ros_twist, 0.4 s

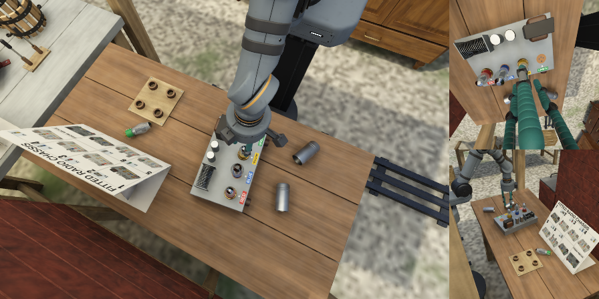R 536 54 179, 1 0 -100, -81 -59 -1, 45. Base. Camera 743 123 820, -24 -17 -95, -46 89 -4

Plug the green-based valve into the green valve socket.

twist: {linear: {x: 0.000, y: 0.000, z: 0.000}, angular: {x: -0.01, y: 0.00, z: 0.00}}
gripper: {position: 0.045}
cmd_vel: {linear: {x: 0.000, y: -0.174}, angular: {z: 0.000}}
